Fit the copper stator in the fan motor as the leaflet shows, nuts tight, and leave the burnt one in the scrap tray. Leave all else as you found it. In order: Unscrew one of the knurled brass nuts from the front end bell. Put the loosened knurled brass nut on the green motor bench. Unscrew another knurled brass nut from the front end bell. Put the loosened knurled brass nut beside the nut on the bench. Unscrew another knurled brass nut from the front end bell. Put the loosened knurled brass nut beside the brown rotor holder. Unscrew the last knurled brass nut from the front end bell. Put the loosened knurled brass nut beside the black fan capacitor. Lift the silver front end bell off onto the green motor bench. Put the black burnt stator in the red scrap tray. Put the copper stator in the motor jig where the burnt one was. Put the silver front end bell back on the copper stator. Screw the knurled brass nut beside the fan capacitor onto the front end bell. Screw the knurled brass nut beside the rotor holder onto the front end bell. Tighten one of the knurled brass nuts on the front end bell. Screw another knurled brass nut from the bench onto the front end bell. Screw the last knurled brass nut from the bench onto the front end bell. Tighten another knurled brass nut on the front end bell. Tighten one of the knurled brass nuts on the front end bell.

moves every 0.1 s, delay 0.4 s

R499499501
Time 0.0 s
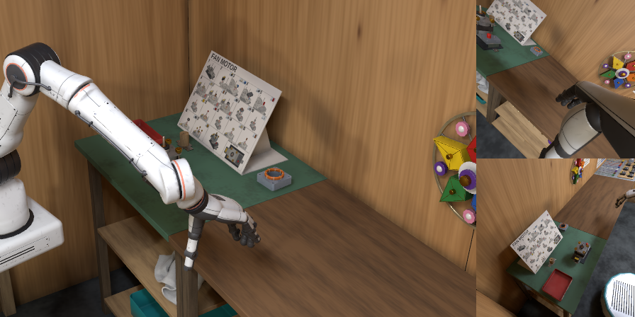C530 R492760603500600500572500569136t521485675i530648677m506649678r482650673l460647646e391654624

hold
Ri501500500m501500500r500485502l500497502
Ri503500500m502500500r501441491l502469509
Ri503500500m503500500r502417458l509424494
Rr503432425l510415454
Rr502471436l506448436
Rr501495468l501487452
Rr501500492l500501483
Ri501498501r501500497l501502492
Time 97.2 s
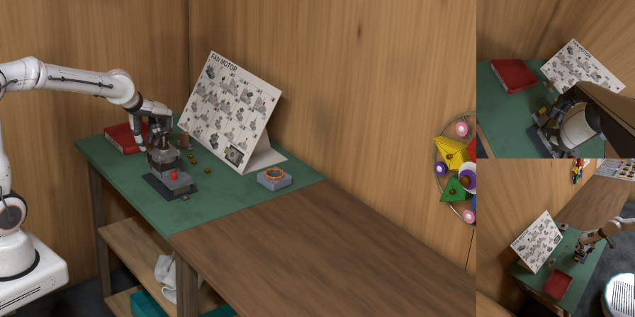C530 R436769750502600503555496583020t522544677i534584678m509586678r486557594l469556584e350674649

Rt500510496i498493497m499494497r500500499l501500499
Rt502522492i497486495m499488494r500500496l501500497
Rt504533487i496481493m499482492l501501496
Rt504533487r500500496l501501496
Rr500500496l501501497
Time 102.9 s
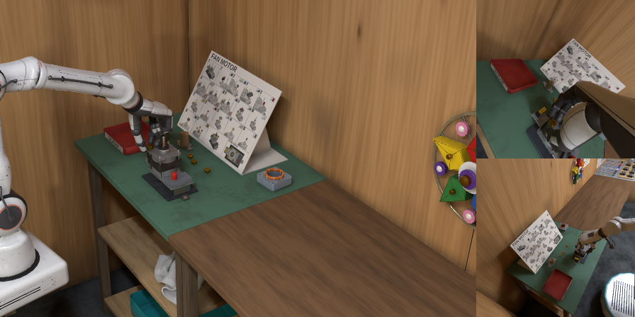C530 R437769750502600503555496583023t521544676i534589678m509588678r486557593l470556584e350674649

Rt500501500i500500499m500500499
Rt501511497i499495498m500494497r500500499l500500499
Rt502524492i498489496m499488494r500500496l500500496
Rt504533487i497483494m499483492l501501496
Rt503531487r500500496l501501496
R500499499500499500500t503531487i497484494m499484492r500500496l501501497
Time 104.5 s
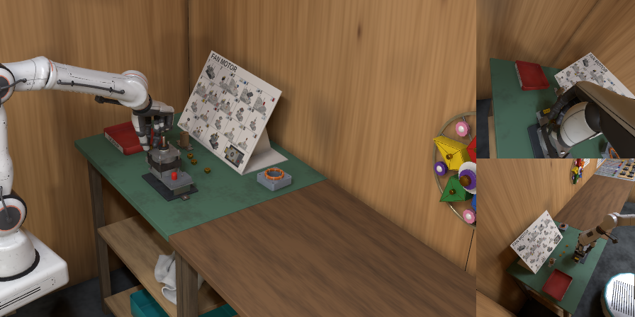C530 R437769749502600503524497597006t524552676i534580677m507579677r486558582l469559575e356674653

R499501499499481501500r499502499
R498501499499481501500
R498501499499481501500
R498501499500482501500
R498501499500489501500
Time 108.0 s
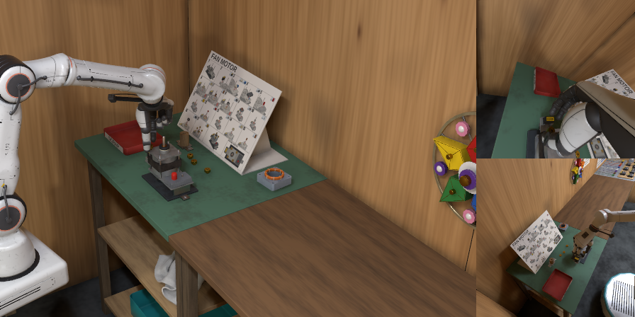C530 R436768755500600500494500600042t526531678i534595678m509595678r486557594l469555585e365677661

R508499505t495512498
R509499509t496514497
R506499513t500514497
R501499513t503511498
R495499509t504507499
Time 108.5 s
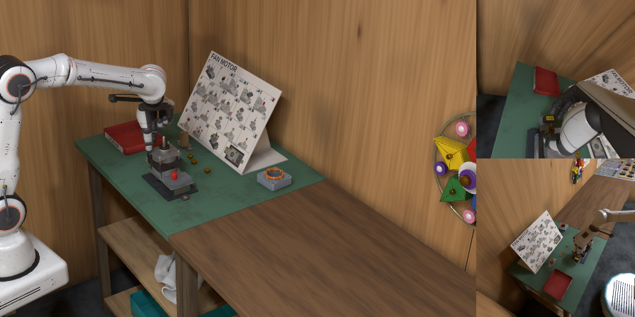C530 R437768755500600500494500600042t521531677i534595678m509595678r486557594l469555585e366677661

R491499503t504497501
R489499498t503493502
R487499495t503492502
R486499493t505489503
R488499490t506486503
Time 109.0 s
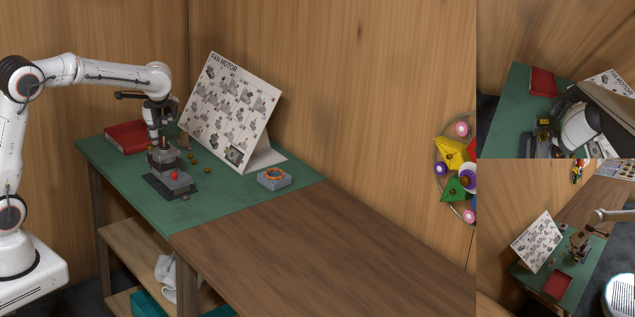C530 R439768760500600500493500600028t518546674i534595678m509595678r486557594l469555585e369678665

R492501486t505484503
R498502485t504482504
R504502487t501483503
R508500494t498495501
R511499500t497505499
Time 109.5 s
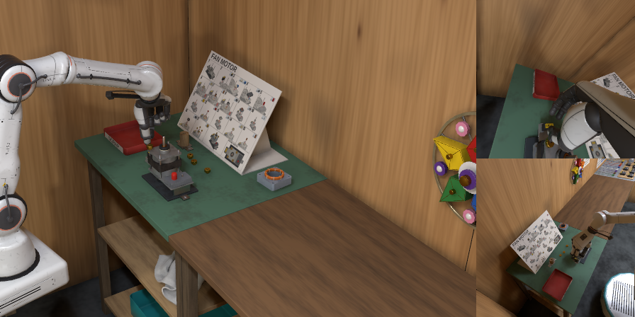C530 R433768759501600500493500600025t520548674i534595678m509595678r486557594l469555585e365676662

R512500503t497508499
R511500504
R510499508t496510498
R507499513t496512498
R502499513t498514497
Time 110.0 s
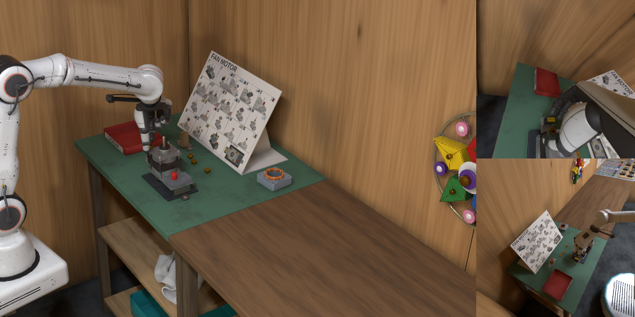C530 R435768755500600500494500600043t523530678i534595678m509595678r486557594l469555585e365676660

R495499510t502513498
R490499504t504509498
R487499499t505505499
R486499495t505500500
R486499494t505495502
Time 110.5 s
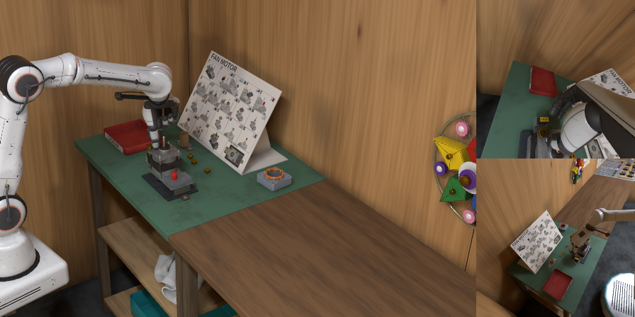C530 R440768759500600500493500600037t517536677i534595678m509595678r486557594l469555585e369678664

R488500491t505491503
R492501487t503489503
R497500486t501486503
R503499489t498488502
R508499494t497491501
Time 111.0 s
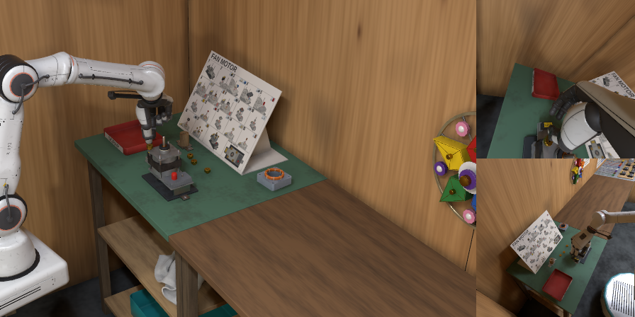C530 R434768759501600500493500600024t521549674i534595678m509595678r486557594l469555585e366677662

R511500500t497496501
R513500503
R512500505t496503500
R510499508t496506499
R507499512t496509498
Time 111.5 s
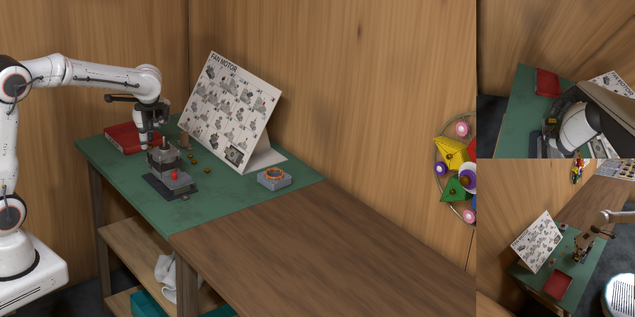C530 R434768754500600500494500600038t525535677i534595678m509595678r486557594l469555585e364676660

R501499513t498511498
R495499510t501512498
R490499504t503510498
R487499499t505508499
R485499495t506504499
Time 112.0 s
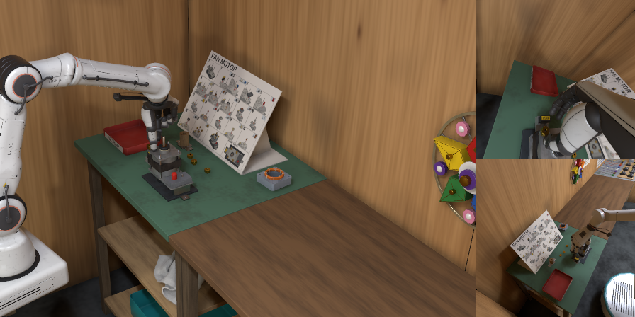C530 R440768758500600500494500600044t519529678i534595678m509595678r486557594l469555585e369678664

R485499494t509499501
R485499491t512494502
R489499487t511488504
R496501486t506486503
R503500489t501488502
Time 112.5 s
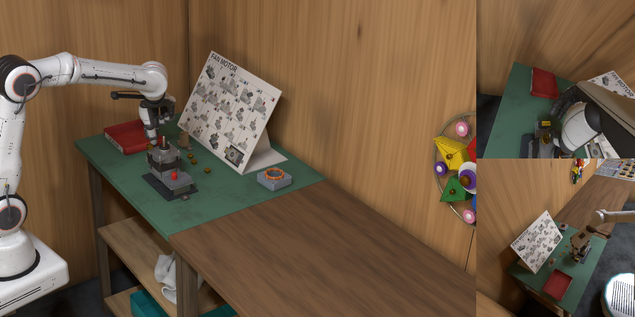C530 R437768760501600500493500600026t513547674i534595678m509595678r486557594l469555585e367677663

R508499495t496497500
R511499500t495501500
R509499502t495502500
Rt493504500
Rt492506499
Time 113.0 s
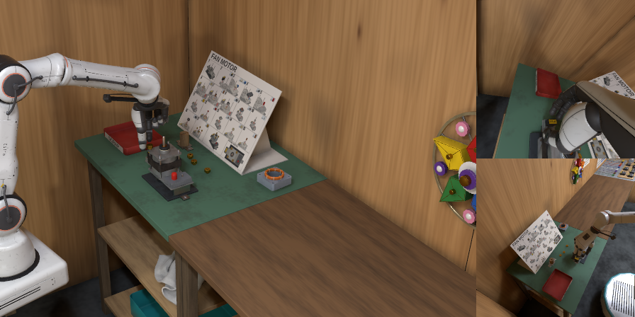C530 R433768755500600500494500600036t527537677i534595678m509595678r486557594l469555585e363676660

Rt492508498
Rt492510498
R503500502t492511498
R507499504t493512498
R509499508t494514497
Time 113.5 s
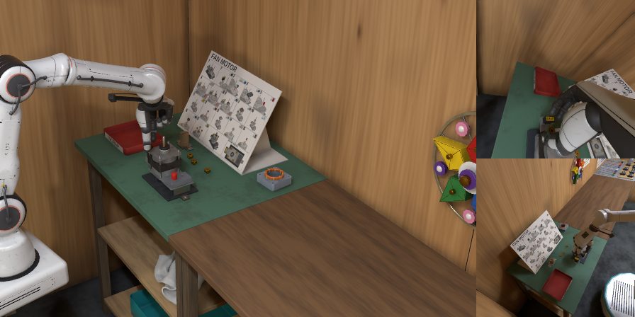C530 R436768755500600500494500600042t525532678i534595678m509595678r486557594l469555585e365677661

R507499512t498514497
R503499513t502512498
R497499510t504507499
R493499506t505498501
R490499500t504493502
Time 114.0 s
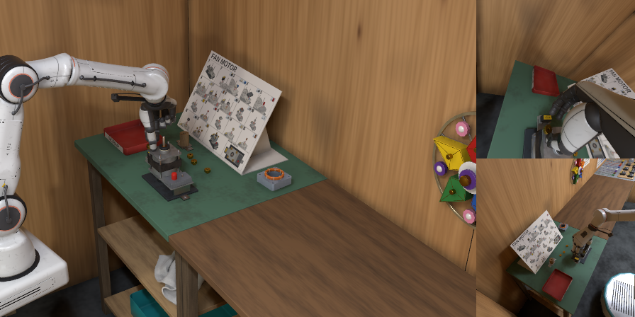C530 R439768756500600500494500600038t515535677i534595678m509595678r486557594l469555585e367677662

R488499496t503492502
R486500494t505490502
R486500491t508487502
R490501487t507484503
R495501485t504482503
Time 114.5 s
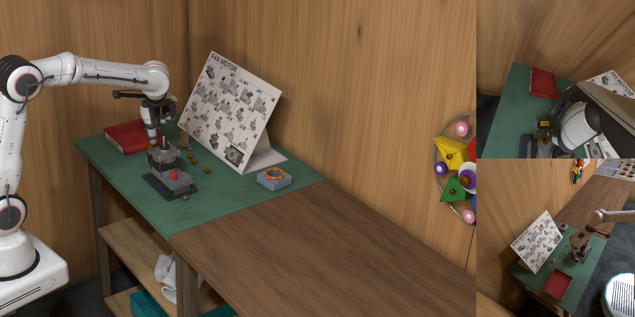C530 R438768760500600500494500600027t517546675i534595678m509595678r486557594l469555585e368678664

R502501486t501482503
R507500491t498491501
R510499498t497503500
R511499502t497507499
R511500504t498508499
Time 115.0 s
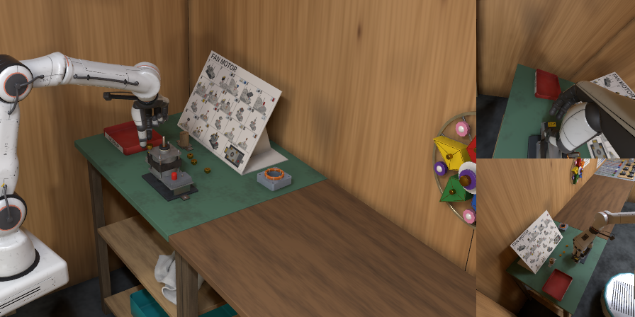C530 R432768757501600500493500600036t525537677i534595678m509595678r486557594l469555585e363676660

R511499506t497509499
R509499511t496512498
R504499514t497514498
R497499512t500514498
R492500506t503508499
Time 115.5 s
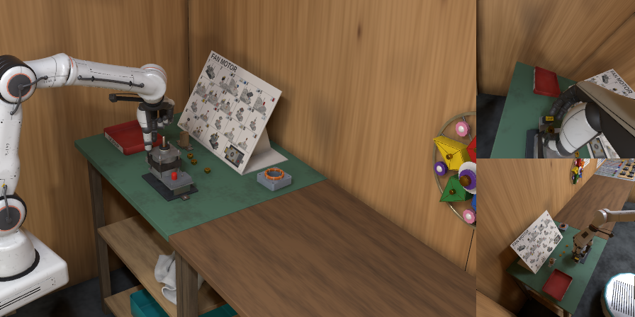C530 R437768755500600500494500600044t524529678i534595678m509595678r486557594l469555585e366677661

R489499500t503503500
R487499496t503500500
R487499494t503496501
R488500492t503492502
R491500488t502489502
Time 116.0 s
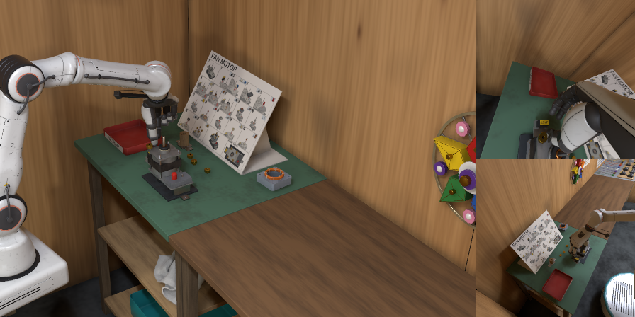C530 R439768760500600500493500600029t519544675i534595678m509595678r486557594l469555585e369678665

R495500486t501487502
R502499488t498488502
R506500492
R510500498t498496501
R512500502t498501500
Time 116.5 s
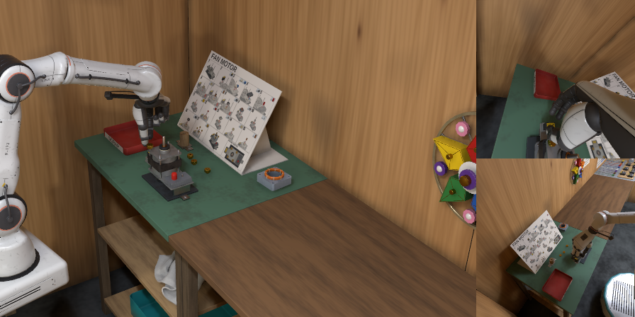C530 R432768758500600500494500600028t524545675i534595678m509595678r486557594l469555585e364676661

R512499504t498504499
R510499507t498507499
R507500511t499509499
R503500513t500511498
R497500510t503509498
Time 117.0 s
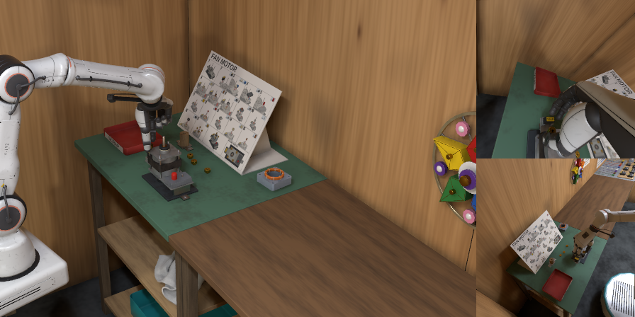C530 R436768755500600500494500600043t523530678i534595678m509595678r486557594l469555585e365676661

R492499506t504507499
R488499500t504503500
R486499496t504500501
R486499494t504495501
R488501492t504491502
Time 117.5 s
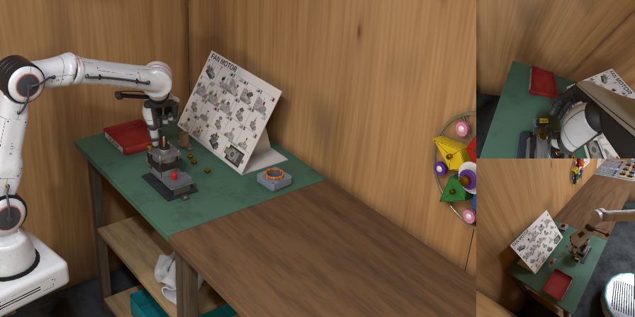C530 R440768760500600500493500600034t518540676i534595678m509595678r486557594l469555585e369678665

R491501488t502488502
R495500486t499487503
R502499488t497490502
R506500493t497494501
R510499498t498500500
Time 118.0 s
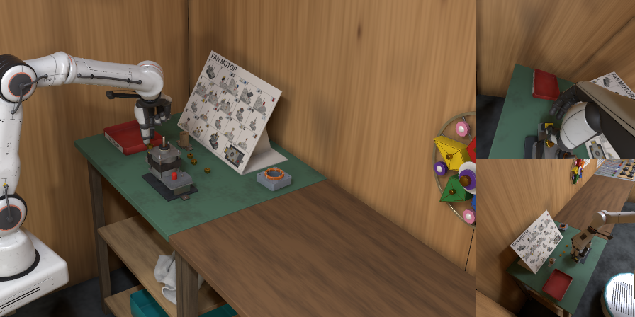C530 R434768759500600500493500600026t524547675i534595678m509595678r486557594l469555585e365677662

R510499498t498504499
R507500489502500500500t498506499
R503500483504500500500t498507499
R501499486
Rt500501500
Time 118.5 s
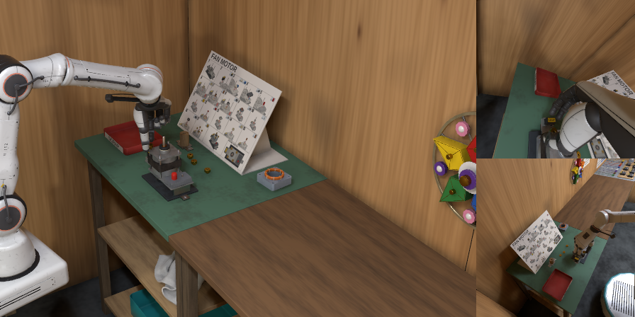C530 R435768755500600500494500600041t523532678i534595678m509595678r486557594l469555585e364676660

hold
hold
Rt501504500i500496500m500496500
Rt500506500i500495500m500495500
Ri500495500m500495500
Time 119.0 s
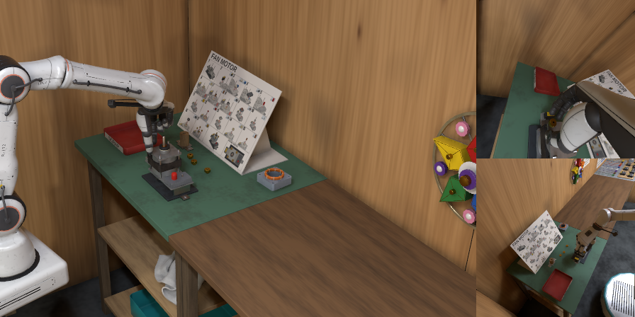C530 R437768750500600504494496600035t521538677i534595678m509595678r486557594l469555585e363676658

Rt500505500i500495500m500495500
Rt500505500i500495500m500495500
Rt500505500i500495500m500495500
Rt500505500i500495500m500495500
Rt500505500i500495500m500495500
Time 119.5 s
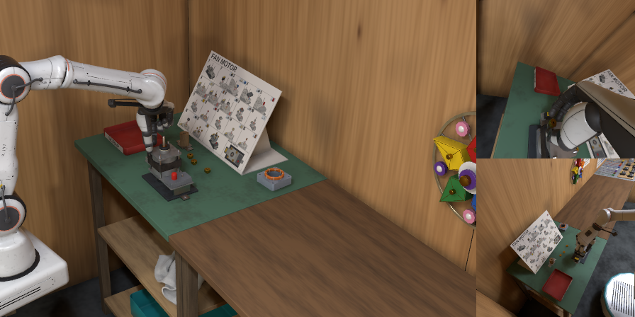C530 R437768750500600503494497600025t521543677i534590678m509590678r486557594l469555585e363676658

Rt500500499i500495500m500495500
Rt500503499i499499500m500498499
Rt501513496i498496498m500496497r500500497l501501498
Rt502522494i498493497m499493496r500500496l501501496
R500498499t503524492i498490496m499490495r500500496
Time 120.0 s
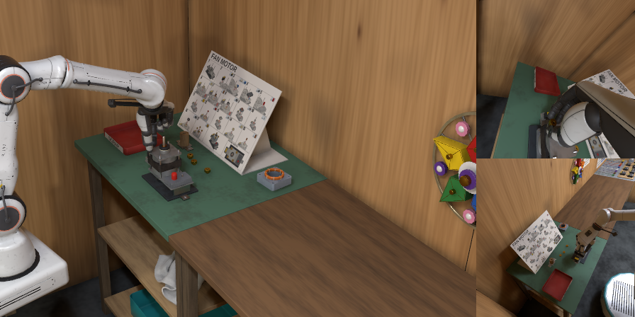C530 R437768750500600503494497600012t521549677i534582678m509583678r486557594l469555585e363676658

R500496500r500500496l501501496
R500495500t502522492i498489496m500489495r500500496l501501497
R500500499r500500496l501501497
Rr500501496l500501497
hold
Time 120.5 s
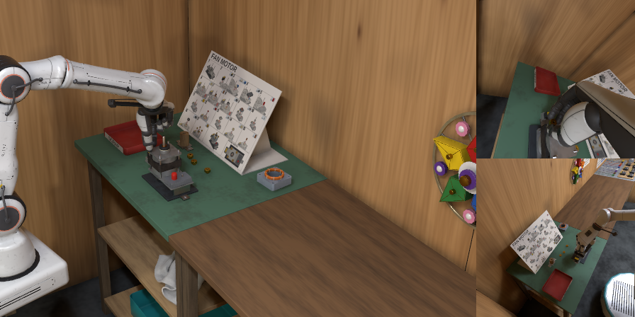C530 R437768750500600503494497600009t521552677i534582678m509582678r486557590l470556581e363676658

R499499500m499490496r500501496l500501497
hold
Rr499501497l500501497
Rt502518494i498491497m499491496
R500500501t501508498i499496499m500496499r500501500l501500500
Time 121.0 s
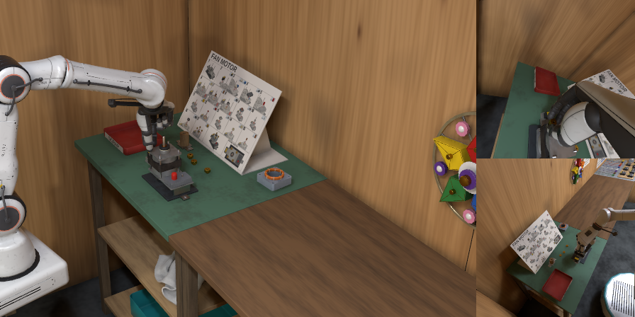C530 R437768750500600503494497600008t521552676i534581678m509582677r486558584l470558576e363676658

R500500503499500501500t500499500i500501500m500501500r501500502l500499502
R500500506498500500500
R499500508497500500500t500500499i500503500m500503500
R498499511t500501499i500503500m500503500
R498500514t501501499i500505500m500505500l501500500
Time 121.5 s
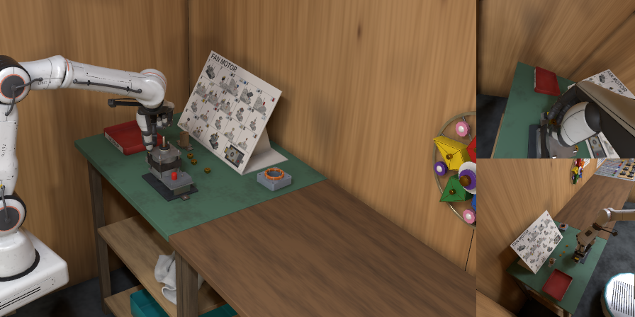C530 R437768750500600503494497600009t521551677i534581678m509581678r486559581l469559573e363676658

R502500513t501499498i500509500m500509500r499498504l500500502
R506500510t502502497i500510500m500510500r499497505l500500505
R507501511t502507497r499499508
R505500513t503510497r500501505l500500504
R499500512t505509498r500501505l501497505
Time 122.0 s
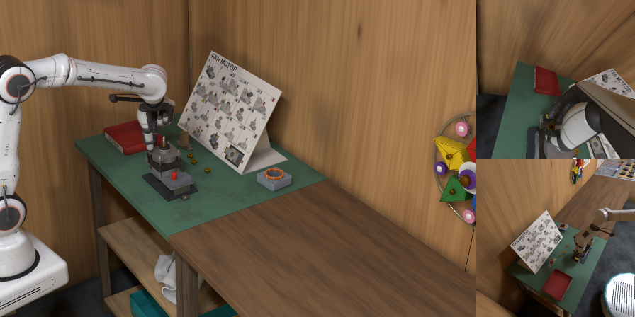C530 R437768754500600499494501600028t520536678i534585678m509585678r487558583l469558575e366677661

R494499508t506507499l501498504
R490499502l501498503
R487499497t504500501
R487499494t503497502
R488500493t502493503
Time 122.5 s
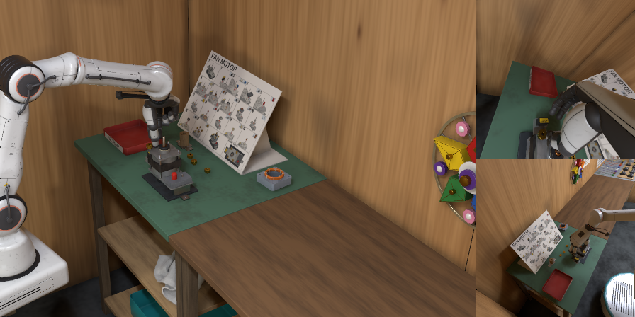C530 R440768760499600500493500600035t519539675i534595678m509595678r486557592l469557582e370678665

R491501490t501491503
R494500486t499490503
R499500486t497491502
R504499490t496494501
R509500496
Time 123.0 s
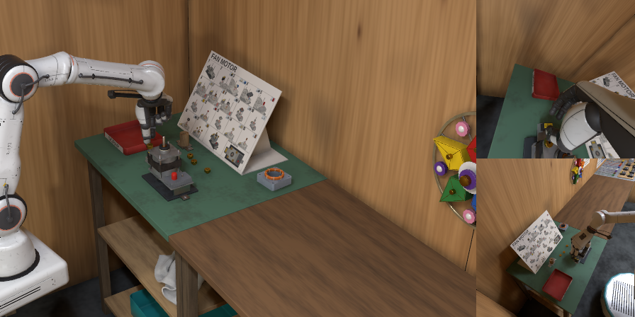C530 R434768760500600500494500600028t525546675i534595678m509595678r486557593l470555584e366677662

R512499501t497501499
R512500504t497504499
R511500506t497508498
R508499509t498511498
R505499512t501512498
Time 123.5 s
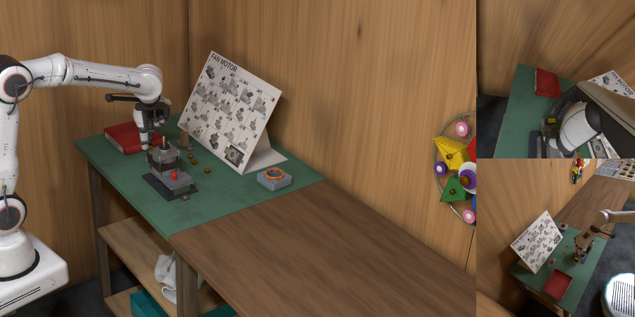C530 R434768755500600500494500600041t524533678i534595678m509595678r486557593l470555584e364676660

R499500512t503510499
R494500508t504506499
R490499502t503502500
R488499497t503499500
R487499495t503496501
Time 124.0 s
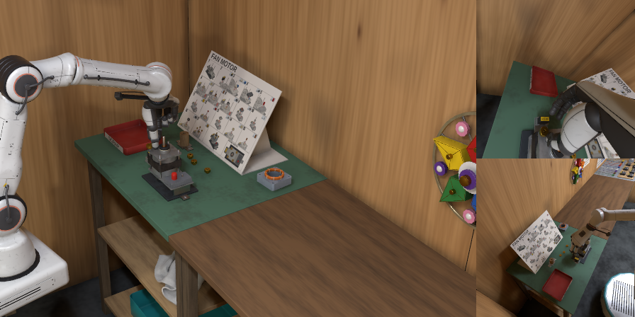C530 R440768758499600500494500600036t518537676i534595678m509595678r486557593l470555584e369678664

R488500493t503492502
R490500490t503490503
R493501486t501488503
R499500486t498488502
R504499490t497492501
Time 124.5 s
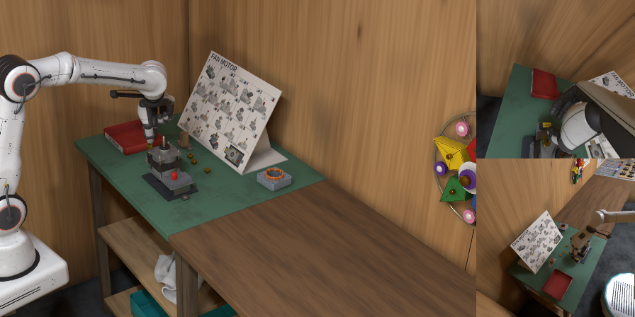C530 R436768760500600500494500600026t521548674i534595678m509595678r486557593l470555584e367677663

R509500496t497496500
R511500500t498502499
R509499494501500500500t498505499
R505499484504500500500t498508499
R501499484t499507499
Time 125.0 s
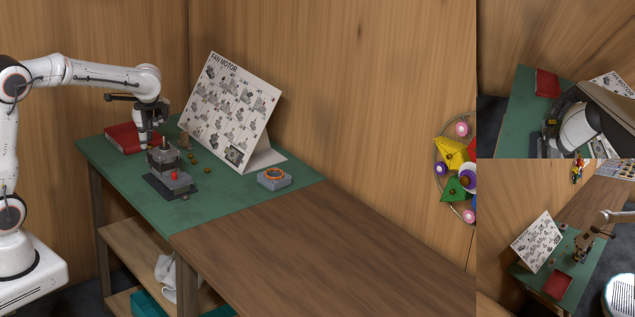C530 R433768755500600500494500600040t523534677i534595678m509595678r486557593l470555584e363676660

R500499492t500502500
hold
hold
Rt500501500i500499500m500499500
Rt500505500i500496500m500495500
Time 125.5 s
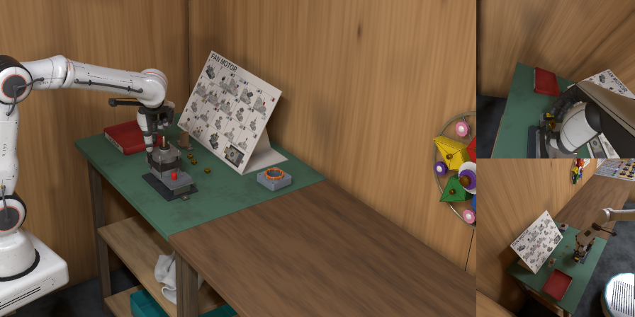C530 R437768750500600504494496600036t521538677i534595678m509595678r486557593l470555584e364676658

Ri500496500
Rt500505500i500495500m500495500
Rt500504500i500495500m500495500
Rt500504500i500495500m500495500
Rt500504500i500495500m500495500
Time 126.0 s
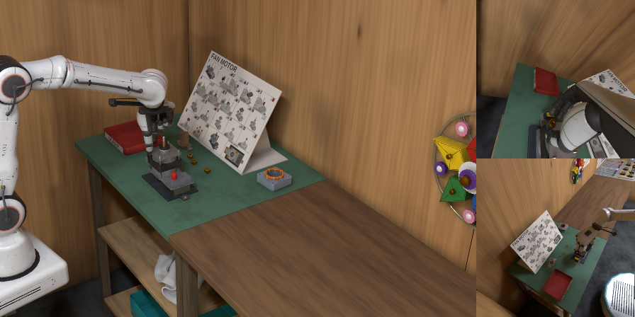C530 R437768750499600504494496600030t521541677i534593678m509592678r486557593l470555584e364676658

Rt500504500i500495500m500495500
Rt500505500i500495500m500495500
Rt500499500i500495500m500495500
Ri500495500m500495500
Rt501508498i499497499m500498499
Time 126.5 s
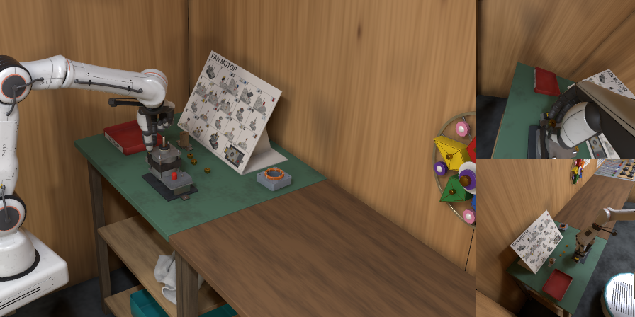C530 R437768750499600503494497600016t521547677i534585678m509584678r486557593l470555584e364676658

Rt502519495i498496498m500496497r500501496l501501497
Rt502526491i498492496m499492495r500500496l501501496
Rt502524492i498490496m499491495r500500496
R499497500i498489496m499490495r500500496l501501496
R500495500r500500496
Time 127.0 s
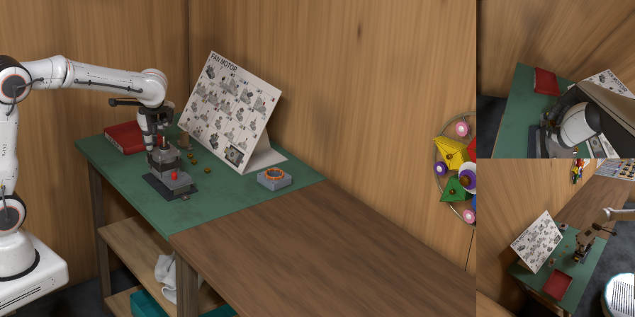C530 R437768750499600503494497600011t521548677i534580678m509580678r486557593l470555584e364676658

R500495500m500491496r500501496l500501497
Rr500501496l500501497
hold
Rr499501496l500501497
hold
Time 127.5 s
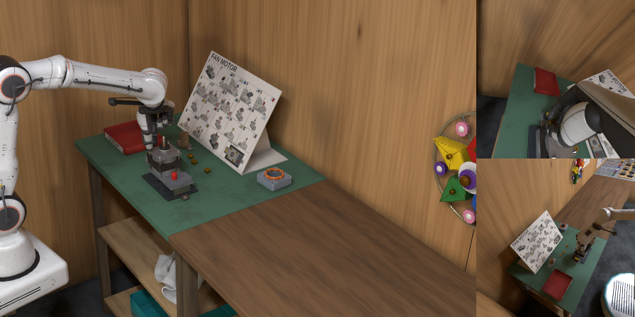C530 R437767750499600503494497600008t521551676i534580678m508580677r486557586l470557578e363676658

R500495499r499501497l500501497
R500491499
R499484501500501500500r500502499
R499479503500502500500
R499483510500507500500
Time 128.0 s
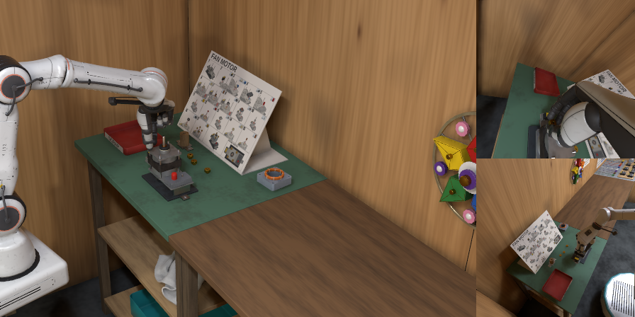C530 R437767750499600503494497600008t521551676i534580678m509580677r486558581l469559574e363676658

R498492519500513500500r499502499
R497503526500517500500
R497511528501519499500
R497516529501519499500
R497516529501519499500
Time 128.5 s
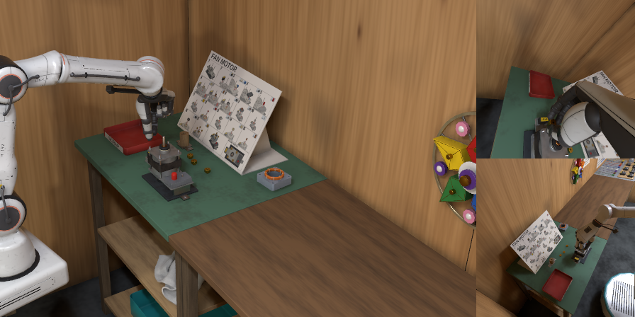C530 R437759753499600503502497600008t521551676i534581678m509580677r486560580l469559572e361675657

R496517528501518499500
R496517527501518499500
R496523526501517499500
R497533524501515499500
R498541517501511499500
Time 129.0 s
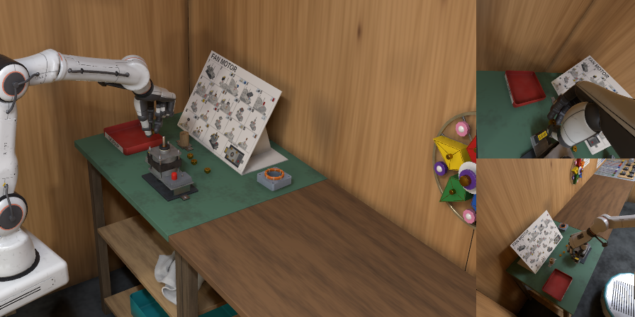C530 R436766769500600502536498593008t521551676i534581678m509580677r485561579l469559572e361676661

R498544508501506499500
R499539502
R499530499
R499519498
R499512498
